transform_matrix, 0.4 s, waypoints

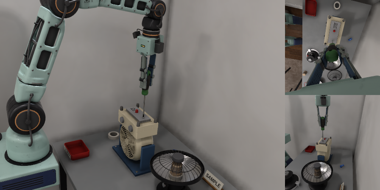R 492 56 388, -1 2 -100, 89 45 0, 30. Base. Camera -111 -945 841, 47 79 -40, 87 -48 7
matrix: -0.449 0.893 -0.007 0.492 0.893 0.449 0.023 0.056 0.024 0.004 -1.000 0.388; gripper: 0.030
base: 0.000 0.000 0.000

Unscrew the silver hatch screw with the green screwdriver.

matrix: -0.927 0.375 -0.018 0.493 0.375 0.927 0.009 0.057 0.020 0.001 -1.000 0.386; gripper: 0.021
base: -0.001 0.000 0.000
